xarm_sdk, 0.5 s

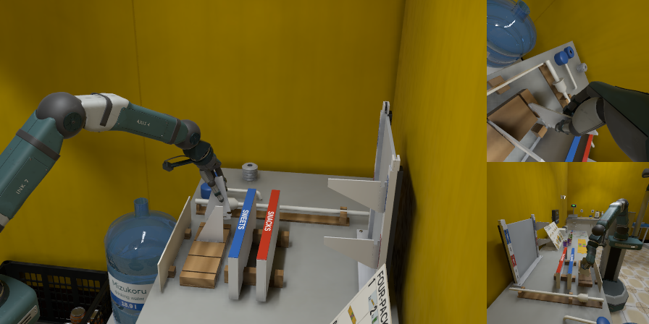R 661 -323 139, -10 -43 -90, 97 14 -18, 0, tips 15 30 126, 20 42 116, 5 42 113. Base. Camera -695 -841 965, 85 28 -45, 32 -95 0
arm.set_servo_cartesian([661.1, -322.9, 139.4, -168.8, 24.1, 103.1])
arm.set_gripper_position(0)
arm.move_thumb(15.0, 30.2, 126.3)
arm.move_index(20.3, 41.9, 116.1)
arm.move_middle(5.0, 42.4, 112.7)
base.move(0.0, 0.0, 0.0)

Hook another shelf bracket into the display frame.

arm.set_servo_cartesian([647.9, -330.8, 245.9, -171.7, 31.8, 106.1])
arm.move_thumb(13.7, 43.6, 122.5)
arm.move_index(19.2, 30.4, 107.6)
arm.move_middle(5.0, 34.0, 105.3)
